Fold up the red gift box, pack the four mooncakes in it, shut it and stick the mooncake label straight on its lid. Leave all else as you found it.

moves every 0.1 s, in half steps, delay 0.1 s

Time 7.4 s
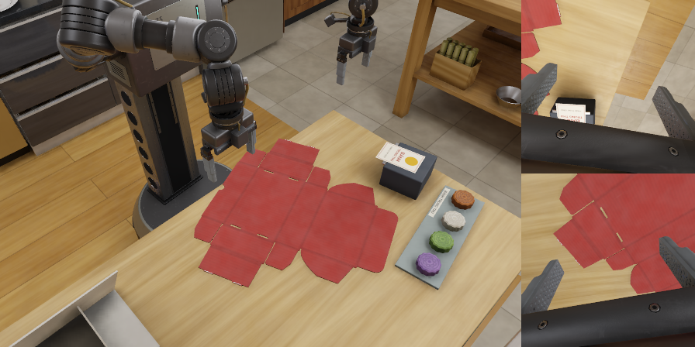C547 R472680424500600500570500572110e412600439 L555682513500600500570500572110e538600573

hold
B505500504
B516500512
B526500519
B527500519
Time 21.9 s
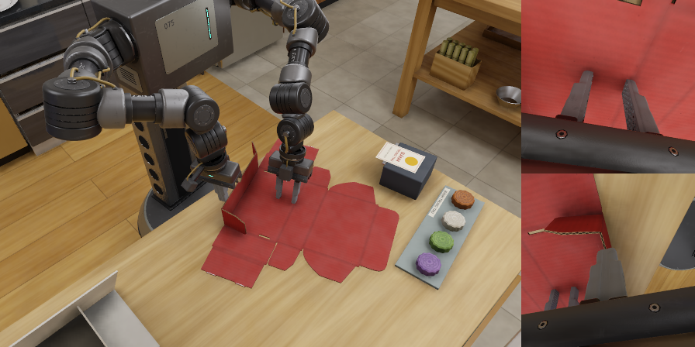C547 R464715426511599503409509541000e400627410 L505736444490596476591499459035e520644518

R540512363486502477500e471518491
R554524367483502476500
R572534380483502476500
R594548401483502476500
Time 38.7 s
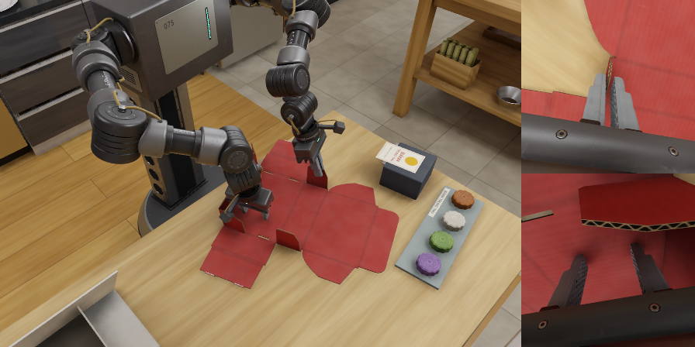C547 R483736432511597523409500541051e420644412 L528724456528595487460500408008e520634519

hold
hold
L502502498
L492496501500500498500
L478490502497502494500
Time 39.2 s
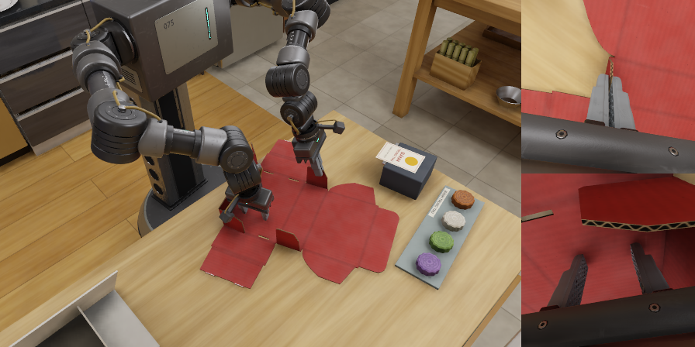C547 R483736432511597524409500541051e420644412 L528723456528595487460500408002e520634519

L459486510497502492500
L445488516495502490500
L434498521495500490500
L430510522495502490500
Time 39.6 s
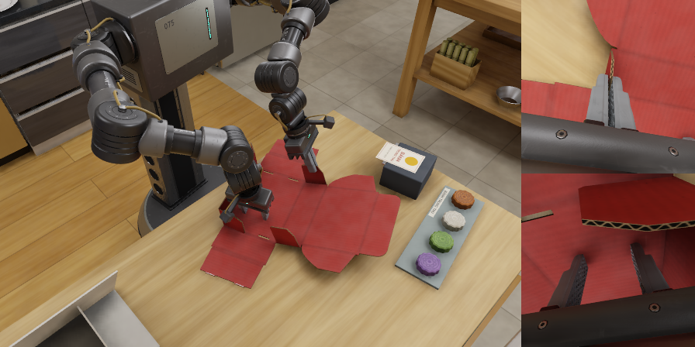C547 R483736432510597524408500540051e420644412 L523721459535593485460500408003e519631519

L432524521495502490500
L440536521495502490500
L449546515495502492500
L461548508498502496500
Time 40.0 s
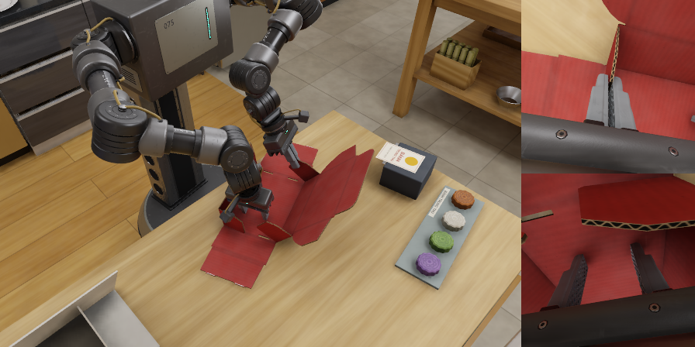C547 R483736432510597523408500540050e420644412 L511724464545587481460500408003e512633515

L474544503500502500500
L488536497500502502500
L498530496
L502530496
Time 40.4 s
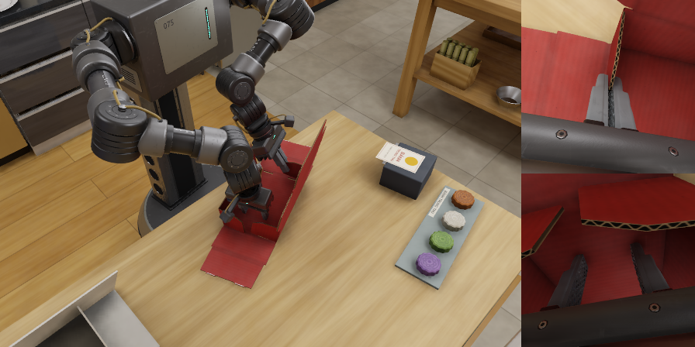C547 R483736432510597523408500540050e420644412 L506729465547586480460500408003e509636513

L505532493
L507532493e504516500
L507530493e502510500
L507530493e504516500
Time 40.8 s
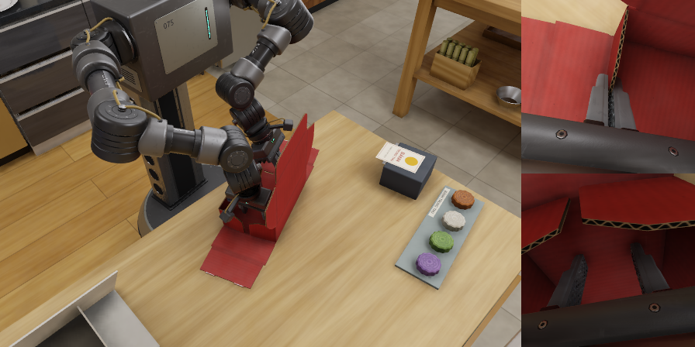C547 R484736432511597523408500540050e420644412 L505732466547586480460500408003e509638512

L506534495e504518500
L506536495e504520500
Le504516500
L504522496
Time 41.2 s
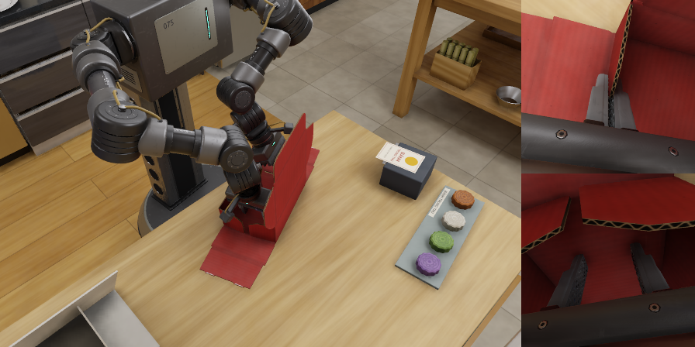C547 R484736432511597523408500540050e420644412 L506735465547586480460500408003e508640512

hold
hold
R498498500
R498470500500496502500
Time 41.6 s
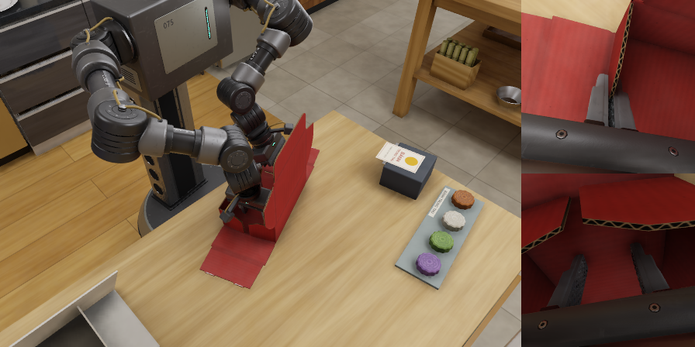C547 R484736432511597523408500540050e420644412 L506735465547586480460500408003e509640512

R499426492498486500500
R500394480496472498500e493418511
R496388460494452497500e496410517
R490402441490436497500e498412522
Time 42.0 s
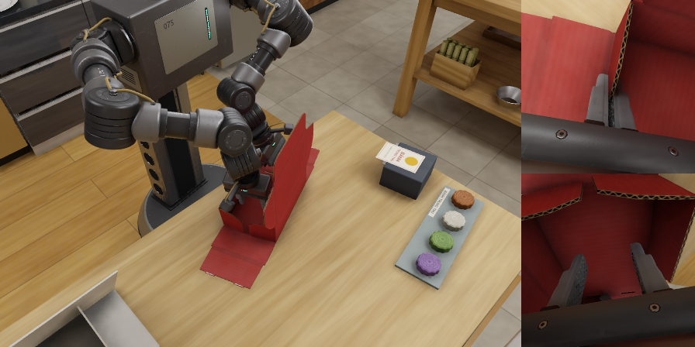C547 R482718429507597522403502523051e418631414 L506735465547586480460500408003e509640512

R477438416487430495500e498434518
R463470395487428495500
R453500382487426495500e492486501
R453516378487426495500e493506495
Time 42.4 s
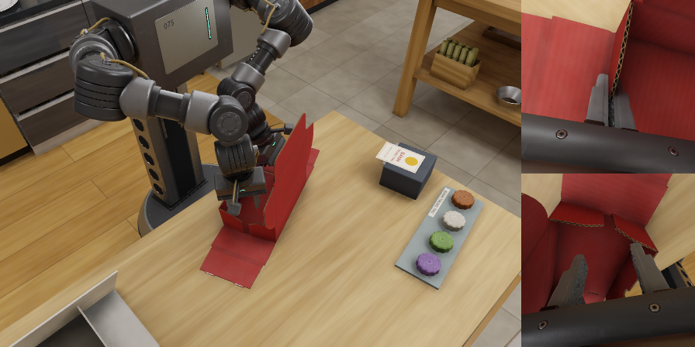C547 R475709411502599516403506475051e417621416 L506735465547586480460500408003e509640512

R453536378488426497500e495530488
R453550382488426497500e497540486
R456564386485426496500e496552482
R458572392485428496500e492562481
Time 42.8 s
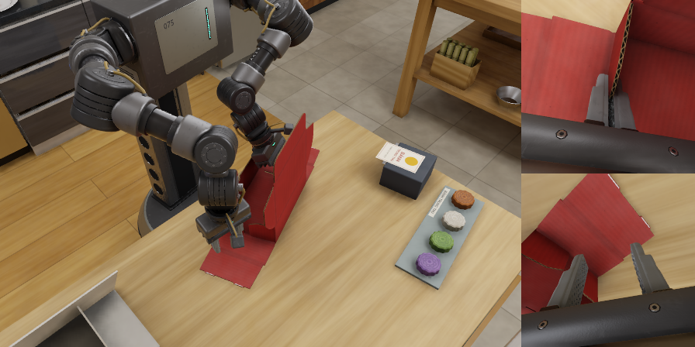C547 R467715391499600509423505436051e417626415 L506735465547586480460500408003e509640512

R463576403487436495500e492572481
R471574421490446497500e492568485
R485572449494466499500e499560490
R496566480496484500500e501552494
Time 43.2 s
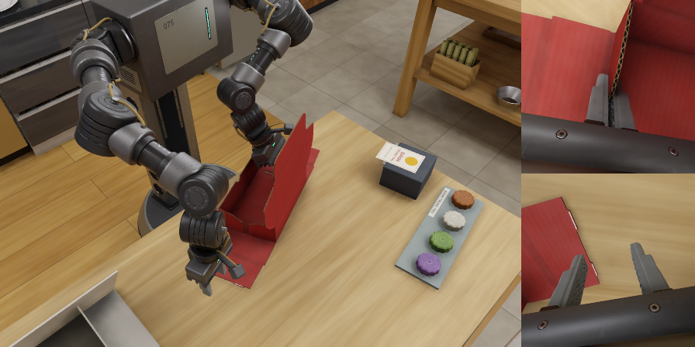C547 R460730373500600501457501410051e416641411 L506735465547586480460500408003e509640512

R504552500498496500500
R506532503
R507516505
R509508509
